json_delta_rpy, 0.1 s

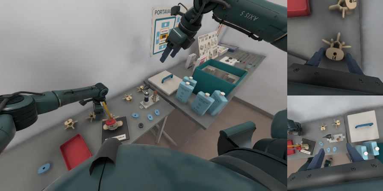R 483 -252 375, 37 19 -91, 44 -90 -1, 66. L 533 178 21, -5 43 -90, 99 15 1, 66. Base. Camera 106 -23 564, 67 -20 -72, -29 -96 0

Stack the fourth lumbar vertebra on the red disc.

{"left": {"grip": 0.42}}
